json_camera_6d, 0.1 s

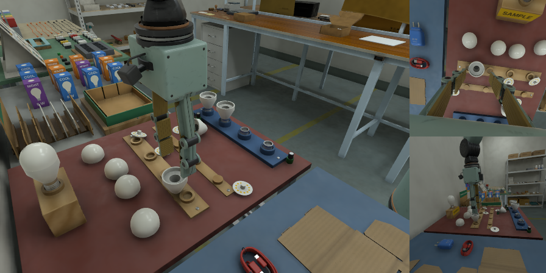R -61 40 526, 0 81 58, -61 -46 64, 75. Base. Camera 436, 0 -82 -57
{"arm": {"position": [-0.061, 0.040, 0.526], "rotation": [-0.790, 0.359, -0.497, -0.613, -0.457, 0.644], "gripper": 0.075}, "base": [0.000, 0.000, 0.000]}

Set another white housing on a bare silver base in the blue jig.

{"arm": {"position": [-0.067, 0.058, 0.525], "rotation": [-0.790, 0.344, -0.508, -0.613, -0.453, 0.647], "gripper": 0.075}, "base": [0.000, 0.000, 0.000]}
